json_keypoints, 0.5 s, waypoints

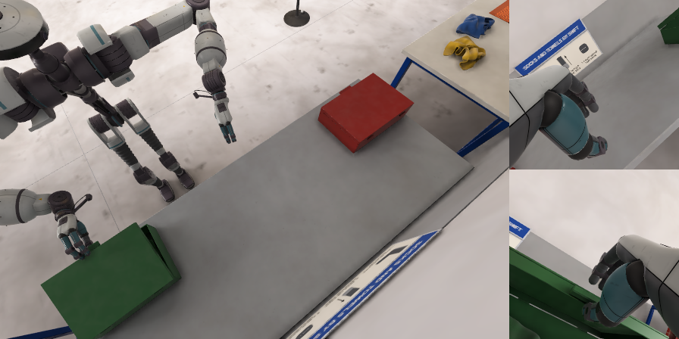R 640 -289 1046, 86 1 -51, 51 1 86, 35, tips 21 30 153, 30 86 154, 6 86 155. L 519 444 1025, 30 -7 -95, -92 25 -31, 48, tips 21 -24 154, 30 -92 155, 6 -93 155. Base. Camera 1151 234 1988, -38 19 -90, 58 81 -7
{"right": {"points": [536.3, -290.1, 1107.2, 625.8, -289.4, 1022.6, 653.8, -289.1, 1070.3], "thumb": [21.0, 30.0, 153.4], "index": [29.6, 85.8, 154.4], "middle": [5.9, 85.7, 154.8]}, "left": {"points": [483.5, 452.3, 1138.9, 487.6, 452.1, 1014.2, 550.5, 435.0, 1035.1], "thumb": [21.4, -23.7, 153.7], "index": [29.7, -92.3, 154.8], "middle": [6.3, -92.7, 154.7]}, "base": [0.0, 0.0, 0.000]}

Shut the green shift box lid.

{"right": {"points": [520.2, -289.5, 1081.6, 614.7, -289.2, 1003.0, 639.1, -288.7, 1050.3], "thumb": [21.5, 32.0, 152.5], "index": [29.6, 86.0, 154.8], "middle": [5.9, 86.2, 154.9]}, "left": {"points": [483.5, 452.2, 1138.9, 487.5, 452.1, 1014.2, 550.7, 434.9, 1035.2], "thumb": [21.4, -23.2, 153.6], "index": [29.8, -93.0, 154.9], "middle": [6.3, -92.8, 154.7]}, "base": [0.0, 0.2, 0.000]}
